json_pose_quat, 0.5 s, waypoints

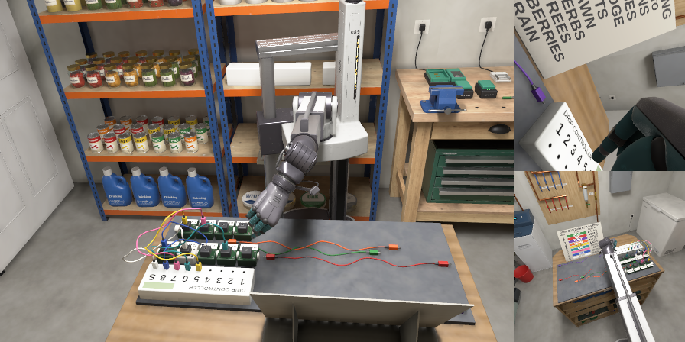R 789 -311 167, -20 -55 -81, 95 -32 -2, 7, tips 15 30 122, 15 66 123, 6 37 87, -9 31 79, -18 32 70. Base. Camera 1678 -334 925, -84 4 -54, 9 99 -7
{"arm": {"position": [0.789, -0.311, 0.167], "rotation": [0.173, 0.771, 0.556, -0.257], "gripper": 0.007, "thumb": [0.015, 0.030, 0.122], "index": [0.015, 0.066, 0.123], "middle": [0.006, 0.037, 0.087], "ring": [-0.009, 0.031, 0.079], "little": [-0.018, 0.032, 0.070]}, "base": [0.000, 0.000, 0.000]}

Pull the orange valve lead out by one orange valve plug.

{"arm": {"position": [0.760, -0.115, 0.166], "rotation": [0.011, 0.797, 0.603, -0.041], "gripper": 0.006, "middle": [0.006, 0.036, 0.086], "ring": [-0.009, 0.031, 0.078]}}
